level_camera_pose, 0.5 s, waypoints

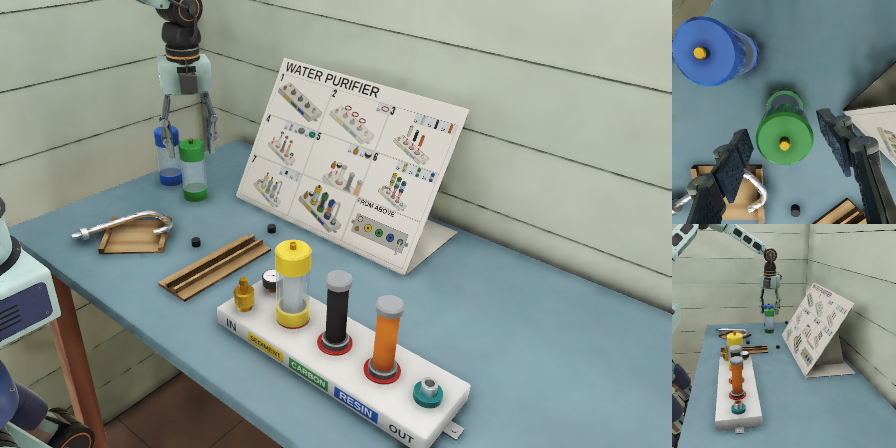R -282 510 1131, 0 100 0, 93 0 36, 71. Base. Camera 1471, 2 52 85, 100 -4 0
R429627533500600500593500536071 B500500500

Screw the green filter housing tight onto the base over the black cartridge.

R429628533500600501593499536042
